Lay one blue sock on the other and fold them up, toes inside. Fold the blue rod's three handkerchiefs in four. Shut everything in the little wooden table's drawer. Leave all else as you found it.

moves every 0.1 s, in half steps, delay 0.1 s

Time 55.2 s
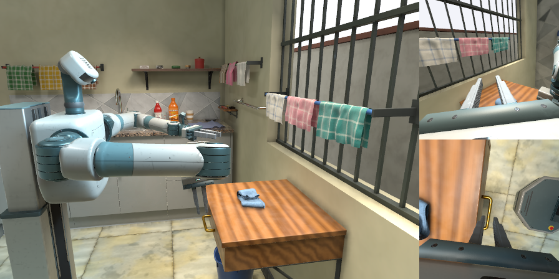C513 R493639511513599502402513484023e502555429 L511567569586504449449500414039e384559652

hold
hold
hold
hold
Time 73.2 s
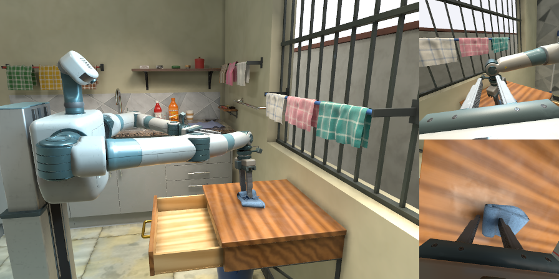C513 R543632536505598483531482407054e487558480 L511567569586504449449500414039e384559652

R499504492502500500493
R499504492
R499504492502500502494
R500504490
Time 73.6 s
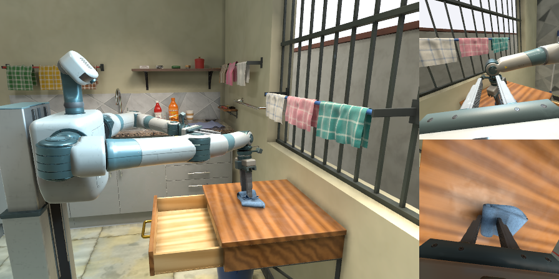C513 R544632536506598483531482407044e488558479 L511567568586504449449500414039e384559652

R500504490502500502495
R500504490
R500504490502500500494
R500504488
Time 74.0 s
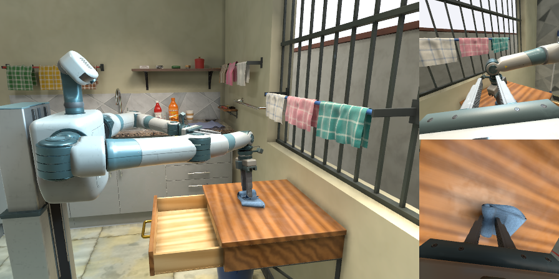C513 R544632535505598483531482407034e488558479 L511567569586504449449500414039e384559652

R500504488502500500494
R500502488
R500504488500500500493
R500504488
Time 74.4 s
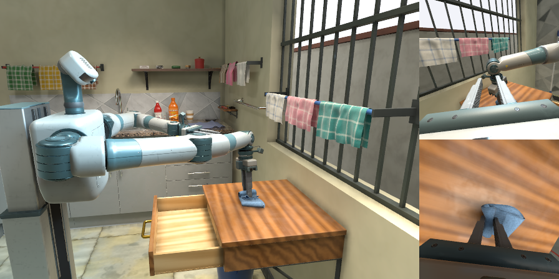C513 R544632534505599484532483407025e489558477 L511567569586504449449500414039e384559652

R500504488500500500493
R500504486
R500504486500500500492
R500504486
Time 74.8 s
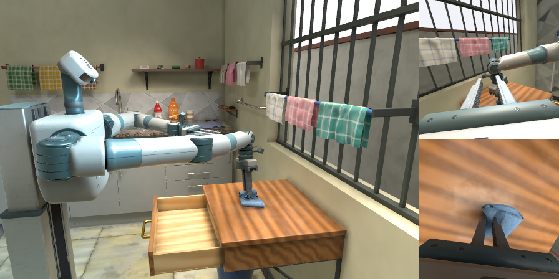C513 R545632533506598483532483407017e490558475 L511567569586504449449500414039e384559652

R500504486500502500493
R500504488500502500493
R500504488500502502494
R499502492500500502494
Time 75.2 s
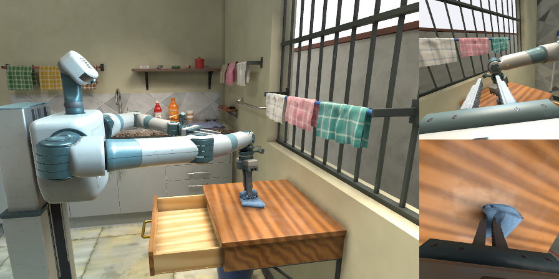C513 R545631532506598484531483407013e491558474 L511567569586504449449500414039e384559652

R499502492500500502494
hold
hold
hold
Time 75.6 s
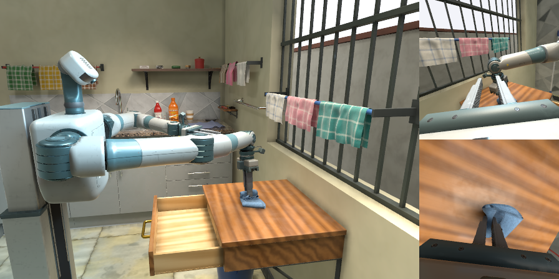C513 R545631531505599483531483407013e491557474 L511567569586504449449500414039e384559652

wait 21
R497496493502500500500
R498486489504500501500
R499468484508502501500
R500448478512502502500
R498426473514502502500
